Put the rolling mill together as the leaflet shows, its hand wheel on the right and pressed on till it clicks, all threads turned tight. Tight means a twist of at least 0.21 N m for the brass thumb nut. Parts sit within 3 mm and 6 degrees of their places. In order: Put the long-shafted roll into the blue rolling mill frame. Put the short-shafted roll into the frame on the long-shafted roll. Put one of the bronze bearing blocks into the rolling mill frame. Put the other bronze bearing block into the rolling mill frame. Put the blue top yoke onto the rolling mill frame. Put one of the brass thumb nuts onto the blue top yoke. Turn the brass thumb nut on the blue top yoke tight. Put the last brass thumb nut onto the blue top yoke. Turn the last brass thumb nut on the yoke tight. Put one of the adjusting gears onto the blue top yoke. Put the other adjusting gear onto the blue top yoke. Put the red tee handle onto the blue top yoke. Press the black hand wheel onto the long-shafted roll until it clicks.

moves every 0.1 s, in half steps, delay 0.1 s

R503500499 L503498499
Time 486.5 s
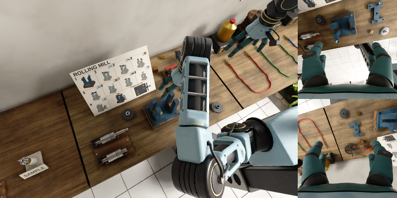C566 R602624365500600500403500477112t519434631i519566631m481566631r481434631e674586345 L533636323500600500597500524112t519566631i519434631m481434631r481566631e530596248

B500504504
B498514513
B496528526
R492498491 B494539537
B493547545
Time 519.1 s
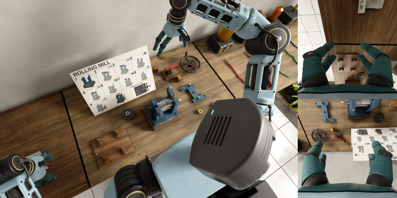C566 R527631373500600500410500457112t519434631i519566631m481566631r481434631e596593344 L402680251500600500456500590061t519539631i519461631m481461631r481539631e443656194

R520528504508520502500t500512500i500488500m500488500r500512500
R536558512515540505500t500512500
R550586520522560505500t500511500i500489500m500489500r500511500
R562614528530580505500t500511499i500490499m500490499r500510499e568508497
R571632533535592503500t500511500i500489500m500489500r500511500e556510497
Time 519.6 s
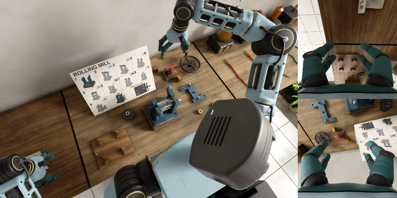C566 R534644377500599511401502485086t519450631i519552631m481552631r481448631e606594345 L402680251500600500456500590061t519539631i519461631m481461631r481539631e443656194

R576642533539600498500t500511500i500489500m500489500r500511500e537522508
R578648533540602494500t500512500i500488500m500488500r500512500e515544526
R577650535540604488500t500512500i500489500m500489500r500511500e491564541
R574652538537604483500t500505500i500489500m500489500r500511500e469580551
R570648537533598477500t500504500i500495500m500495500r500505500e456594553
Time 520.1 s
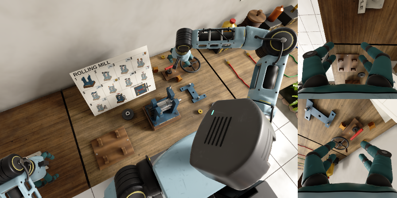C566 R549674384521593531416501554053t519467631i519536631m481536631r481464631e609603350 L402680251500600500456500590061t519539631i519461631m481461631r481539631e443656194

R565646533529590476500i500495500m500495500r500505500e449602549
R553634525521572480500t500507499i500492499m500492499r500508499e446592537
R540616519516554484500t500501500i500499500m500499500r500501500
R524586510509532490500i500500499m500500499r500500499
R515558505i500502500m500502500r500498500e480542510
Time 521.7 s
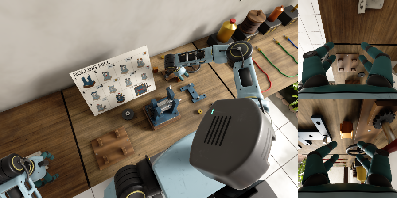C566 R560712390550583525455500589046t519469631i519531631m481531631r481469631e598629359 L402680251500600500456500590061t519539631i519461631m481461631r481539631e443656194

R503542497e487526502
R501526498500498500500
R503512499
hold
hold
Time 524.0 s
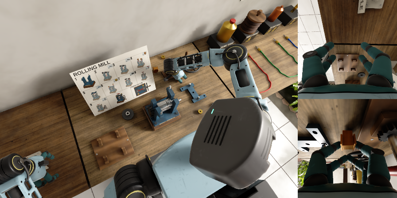C566 R561716390550583526454500589024t519481629i519521631m481505625r481495625e597632359 L402680251500600500456500590061t519539631i519461631m481461631r481539631e443656194

R495422482500514500500
R490404467500526500500
R481392448500542500500e493460496
R475386429500558500500t500531484i500452466e483458494
R467384412500572500500e473452491
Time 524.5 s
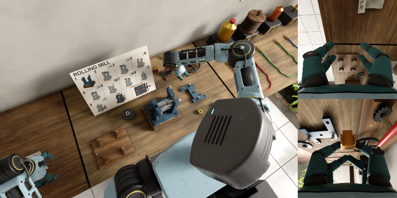C566 R558698383553583516472500596024t519481629i519521631m481505625r481495625e598624358 L402680251500600500456500590061t519539631i519461631m481461631r481539631e443656194

R465384400498582499500e466440487
R463386393499586497500e466428481
R462386391499590497500e475430479
R462388389499592497500e490442480
R462392389498594499500e504452482
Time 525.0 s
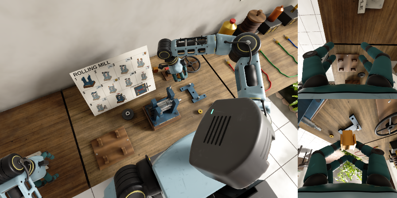C566 R550675361553583484530499595024t519481630i519521631m481505625r481495625e594611355 L402680251500600500456500590061t519539631i519461631m481461631r481539631e443656194

R463408385498594499500e516462484
R461428385498594499500e523466486
R466458390498588499500e528478490
R470480404496580501500e530494497
R478500426496562501500i500452465e529504501
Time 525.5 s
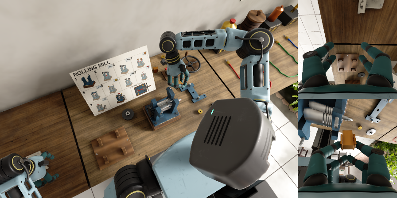C566 R542662339534583456580499561024t519481630i519521631m481505625r481495625e598605352 L402680251500600500456500590061t519539631i519461631m481461631r481539631e443656194

R485508449496544501500
R493510470
R498506487500512500500
hold
R503498499500502500500
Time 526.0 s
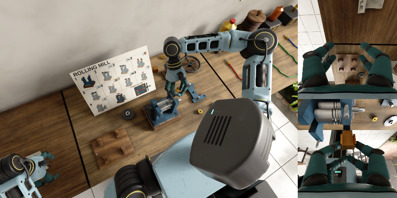C566 R539664332525583450590500544024t519481630i519521631m481505625r481495625e601606352 L402680251500600500456500590061t519539631i519461631m481461631r481539631e443656194

R503498499
hold
R503502499
R501506496503498497500
R500514494506496496500
R500522494506496496500
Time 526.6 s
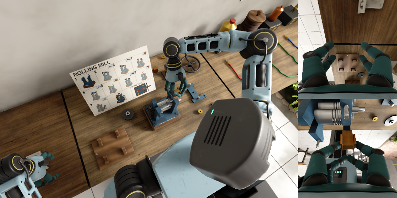C566 R539665332526583450589498545024t519481630i519521631m481505625r481495625e600606352 L402680251500600500456500590061t519539631i519461631m481461631r481539631e443656194

R500528494
R501534496503498499500
R503536499
R504538499
R504540499
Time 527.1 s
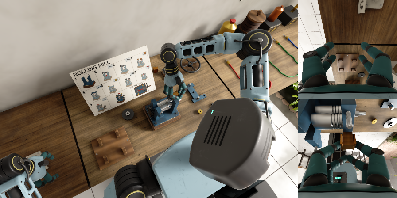C566 R539672331529583452589496546024t519481630i519521631m481505625r481495625e598608354 L402680251500600500456500590061t519539631i519461631m481461631r481539631e443656194

R503544499t500531485i500452464
R503540499
R502530501
R502518501
hold
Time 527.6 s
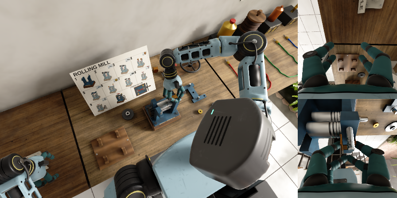C566 R539679331529583452589496546024t519481630i519521631m481505625r481495625e597611355 L402680251500600500456500590061t519539631i519461631m481461631r481539631e443656194

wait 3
R503502499t500524490i500460476m500478485r500522485
Rt500508498i500485495m500492496r500508496
Rt500499500i500501500m500501500r500499500
Rt500497500i500503500m500503500r500497500
Rt500495500i500504500m500504500r500496500
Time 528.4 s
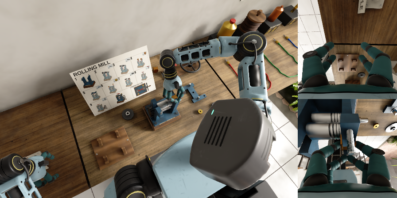C566 R539680331528583452589496546029t518479630i519524631m481507626r481493626e597612355 L402680251500600500456500590061t519539631i519461631m481461631r481539631e443656194

R503500499t500490500i500508499m500515503r500483503
Rt500492500m500517504r500477505
Rt500496501i500503500m500518505r500474506
Rr500487503
Ri500498500r500497501
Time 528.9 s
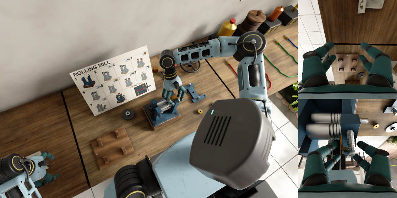C566 R539680331528583452589496546043t518470631i519530631m481526631r481469631e597612355 L402680251500600500456500590061t519539631i519461631m481461631r481539631e443656194

R503498499i500499500
R503492499
R502480501500498500500
R501462504500492500500
R500442513500480500500e487474489
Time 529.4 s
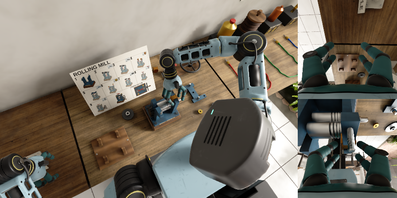C566 R539677331529583453588496547042t518471631i519529631m481528631r481471631e597611354 L402680251500600500456500590061t519539631i519461631m481461631r481539631e443656194

R496430526500456500500
R490426539501434503500
R485436552501408503500
R482452562501392504500e427476479
R482470568501380504500e429456465
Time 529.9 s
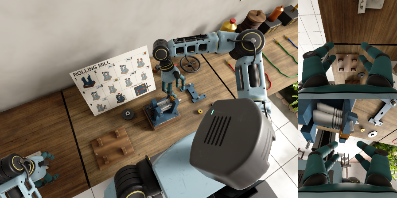C566 R537664340545584471558497582042t518471631i519529631m481529631r481471631e588606352 L402680251500600500456500590061t519539631i519461631m481461631r481539631e443656194

R482484570501376504500e440446458
R483494572503374505500e460452462
R485502573501374504500e482470477
R484512575501372504500e504486493
R486520575501372504500e523498505
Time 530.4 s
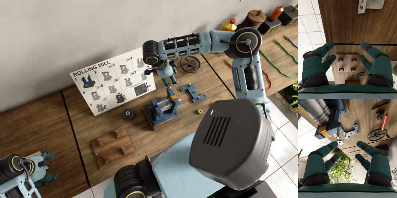C566 R533663356549586514475499597042t518471631i519529631m481529631r481471631e581598346 L402680251500600500456500590061t519539631i519461631m481461631r481539631e443656194

R486526575499372504500e542506513
R486530575499374504500e560518523
R486532575497374503500
R486534575497374503500
R488536576497372501500
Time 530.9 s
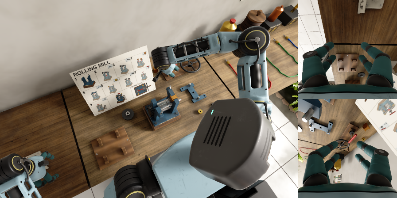C566 R529669372519588544409499543042t518471631i519529631m481529631r481471631e592602350 L402680251500600500456500590061t519539631i519461631m481461631r481539631e443656194

R488536576497372501500e595542518
R489536579497372501500e592546513
R489536579497374501500e585552510
R489536580497374501500e570558510
R488538582500374500500e549560512
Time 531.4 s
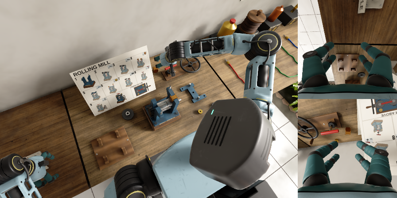C566 R525677388480590540410499457042t518471631i519529631m481529631r481471631e610611353 L402680251500600500456500590061t519539631i519461631m481461631r481539631e443656194

R488542584500374500500
R486548584500374500500
R484556581500376500500
R482566574502380501500
R478574554502396501500
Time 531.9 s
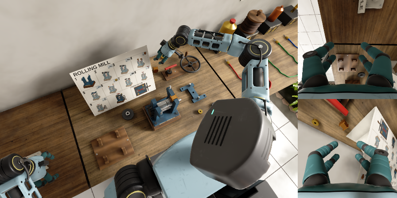C566 R521686404459591509475499403042t518471631i519529631m481529631r481471631e607626358 L402680251500600500456500590061t519539631i519461631m481461631r481539631e443656194

R474580529501416503500
R474578502501442503500
R477574486501466503500e451544501
R487562483502484501500e473526498
R494548487
